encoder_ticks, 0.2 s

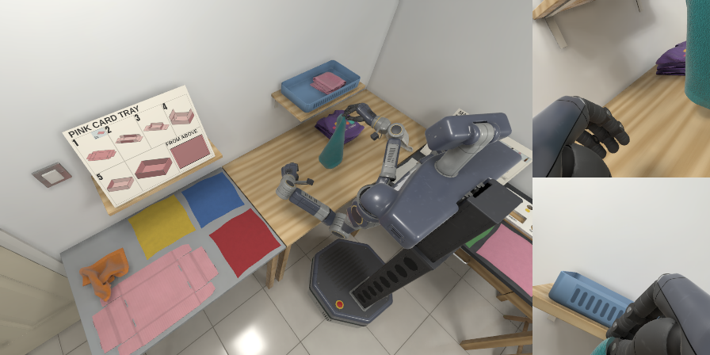R joints 107 -57 -101 130 4 -65 -48, 519 -103 381, 74 25 -63, 64 1 76, 0, tips 14 39 126, 21 50 126, 4 50 126, -13 47 122, -28 49 109. L joints -15 19 45 99 45 -93 -45, 490 171 142, 11 -46 -88, -82 46 -34, 36, tips 15 -21 124, 21 -73 125, 4 -72 125, -13 -73 122, -28 -75 109. Torso joints 582. Base. Camera -76 751 1225, 48 -33 -81, -55 -84 2
3261,1404,900,3525,2094,1309,1496,0,14,39,126,21,50,126,4,50,126,-13,47,122,-28,49,109,1874,2259,2558,3173,2561,988,1536,36,15,-21,124,21,-73,125,4,-72,125,-13,-73,122,-28,-75,109,582,0,0,2048

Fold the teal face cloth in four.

3262,1404,900,3525,2094,1309,1496,0,17,62,117,20,38,121,5,44,123,-13,47,122,-28,49,109,1874,2259,2558,3173,2561,988,1536,37,15,-21,124,21,-72,125,4,-72,125,-13,-72,122,-27,-75,109,582,0,0,2048
